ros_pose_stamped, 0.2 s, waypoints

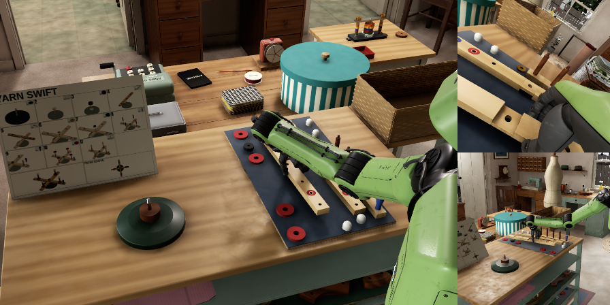R 417 -605 42, 4 -5 -100, -76 -65 0, 30, tips 15 25 124, 24 70 125, 6 70 125, -10 41 57. Base. Camera 191 500 947, 29 -74 -60, -93 -37 1
pose: {position: {x: 0.4174, y: -0.6052, z: 0.0418}, orientation: {x: 0.908, y: -0.417, z: 0.027, w: 0.013}}
gripper: {position: 0.0298}
thumb: {thumb_x: 0.0151, thumb_y: 0.0252, thumb_z: 0.1243}
index: {index_x: 0.0239, index_y: 0.0700, index_z: 0.1252}
middle: {middle_x: 0.0060, middle_y: 0.0699, middle_z: 0.1252}
ring: {ring_x: -0.0099, ring_y: 0.0415, ring_z: 0.0569}
base: {forward: 0.0000, left: 0.0000, turn_left: 0.000}

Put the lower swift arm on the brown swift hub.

pose: {position: {x: 0.4179, y: -0.6054, z: 0.0653}, orientation: {x: 0.908, y: -0.417, z: 0.024, w: 0.016}}
gripper: {position: 0.0151}
thumb: {thumb_x: 0.0191, thumb_y: 0.0604, thumb_z: 0.1102}
index: {index_x: 0.0216, index_y: 0.0505, index_z: 0.1192}
middle: {middle_x: 0.0052, middle_y: 0.0505, middle_z: 0.1173}
ring: {ring_x: -0.0099, ring_y: 0.0415, ring_z: 0.0568}
